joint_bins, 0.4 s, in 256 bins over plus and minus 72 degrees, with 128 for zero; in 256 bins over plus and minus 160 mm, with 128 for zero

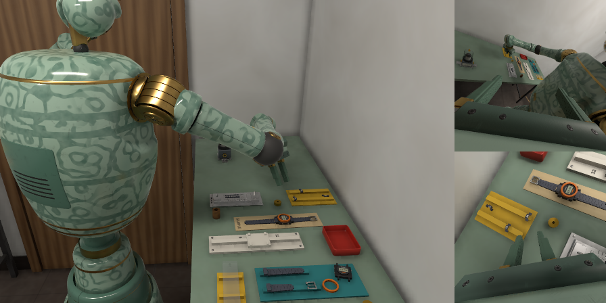R joints 48 48 -54 84 92 -137 8, 446 -450 862, -19 -47 -86, -93 38 1, 29. L joints 36 64 -7 118 -68 94 -55, 350 212 1220, -12 -95 -30, -92 -1 39, 110. Torso joints 361. Base. Camera -622 -736 1499, 82 38 -43, 43 -90 0

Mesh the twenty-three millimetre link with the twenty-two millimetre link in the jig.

117 141 134 140 90 170 54 68 128 128 128 128 128 128 128 255 128 128 128 128
